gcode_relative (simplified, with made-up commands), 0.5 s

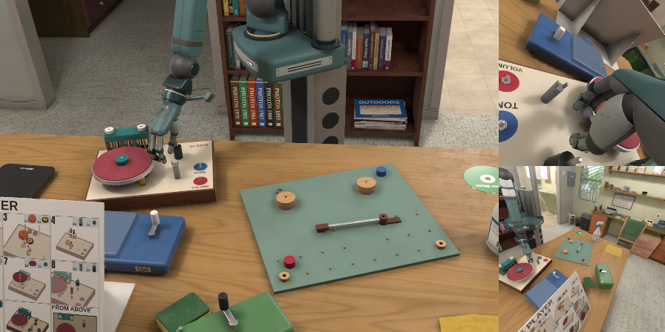R 476 304 90, 7 5 -100, 82 56 8, 29, tips 6 26 123, 24 70 125, 6 70 126. Base. Camera 679 1598 924, -26 -78 -57, -93 36 -6

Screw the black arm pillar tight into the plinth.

G91 G1 X-32.4 Y-9.5 Z-0.4 A0.0 B0.0 C1.3 S31.9
M100 (thumb) 2.7 -0.8 0.1
